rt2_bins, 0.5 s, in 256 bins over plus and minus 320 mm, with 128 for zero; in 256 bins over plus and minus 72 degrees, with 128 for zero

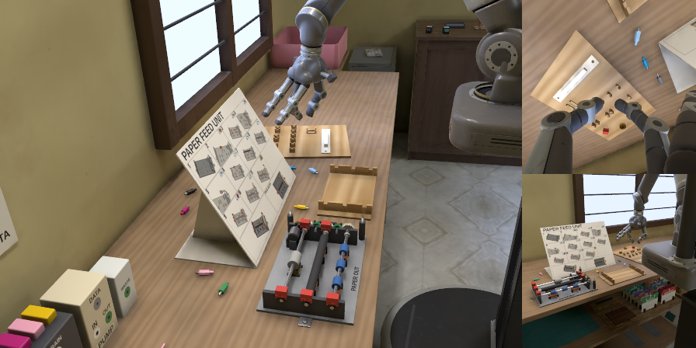R 583 -96 141, 13 -3 -99, 52 85 4, 19, tips 0 -23 176, 30 124 158, 0 20 178, -30 125 157. Base. Camera 146 1275 686, 35 -81 -46, -93 -37 -6

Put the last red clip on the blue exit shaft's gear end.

0 165 105 118 128 128 118 222 128 128 128 128 128 128 128 128 128 128 128 128 128 128 128
